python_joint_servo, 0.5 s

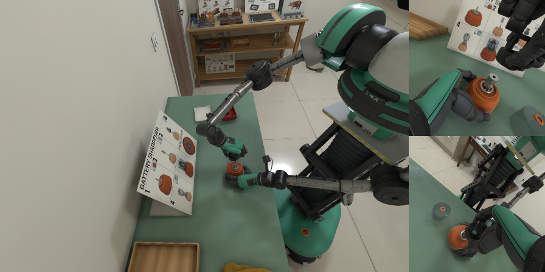R joints 56 31 -64 64 89 -107 -130, 431 -193 150, 0 1 -100, -94 33 1, 36, tips 15 20 124, 24 72 125, 5 72 125, -10 43 56, -22 41 51. L joints 11 -3 -45 61 -1 -8 74, 428 -174 22, 8 -82 -57, -100 -10 1, 79, tips 15 2 124, 24 -91 126, 7 -93 126, -10 -43 56, -22 -41 51. Torso joints 397. Base. Camera 666 231 860, -17 -63 -76, -92 37 -10
right.servo_j([0.969, 0.533, -1.109, 1.117, 1.549, -1.874, -2.267])
right.gripper.move(0.036)
right.move_thumb(0.015, 0.020, 0.124)
right.move_index(0.024, 0.072, 0.125)
right.move_middle(0.005, 0.072, 0.125)
right.move_ring(-0.010, 0.043, 0.056)
right.move_little(-0.022, 0.041, 0.051)
left.servo_j([0.197, -0.050, -0.788, 1.058, -0.011, -0.132, 1.299])
left.gripper.move(0.079)
left.move_thumb(0.015, 0.002, 0.124)
left.move_index(0.024, -0.091, 0.126)
left.move_middle(0.007, -0.093, 0.126)
left.move_ring(-0.010, -0.043, 0.056)
left.move_little(-0.022, -0.041, 0.051)
torso.move(0.397)
base.move(0.000, 0.000, 0.000)

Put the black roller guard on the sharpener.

right.servo_j([0.997, 0.468, -1.227, 1.046, 1.520, -1.854, -2.412])
right.gripper.move(0.021)
right.move_thumb(0.017, 0.049, 0.116)
right.move_index(0.022, 0.057, 0.122)
right.move_middle(0.005, 0.057, 0.120)
right.move_little(-0.021, 0.041, 0.051)
left.servo_j([0.200, -0.050, -0.790, 1.053, -0.009, -0.129, 1.300])
left.gripper.move(0.065)
left.move_thumb(0.018, -0.044, 0.119)
left.move_index(0.022, -0.068, 0.124)
left.move_middle(0.006, -0.073, 0.123)
left.move_little(-0.021, -0.041, 0.052)
